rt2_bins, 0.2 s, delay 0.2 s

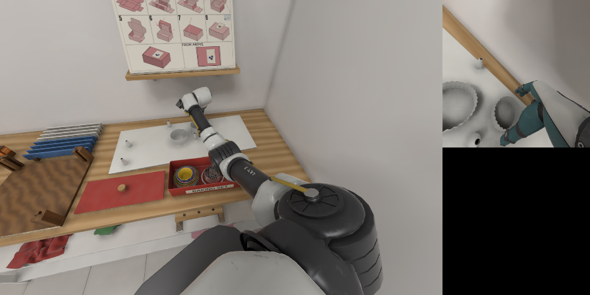R 678 -377 77, -1 1 -100, 96 -27 -1, 94, tips 15 -8 124, 24 101 126, 6 101 125, -10 40 66, -21 39 60. Base. Camera 69 -54 608, 51 -43 -75, -63 -78 2

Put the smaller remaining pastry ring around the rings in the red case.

0 128 128 127 128 128 128 4 128 128 128 128 128 128 128 128 128 128 128 128 128 128 128 128 128 128
